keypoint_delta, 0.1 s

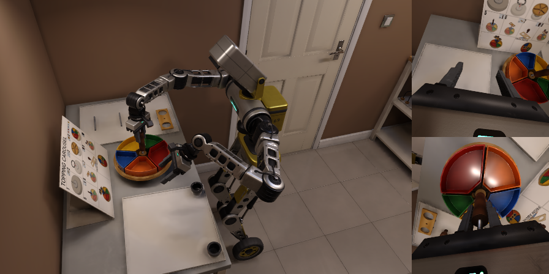R -267 1007 1083, 0 100 0, -52 0 -86, 27. L -136 951 827, -71 69 -13, -19 0 98, 76. Base. Camera 1188, 2 68 74, 100 -3 0

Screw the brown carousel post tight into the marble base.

R500502500485501478513501523 L500500500 B500500500
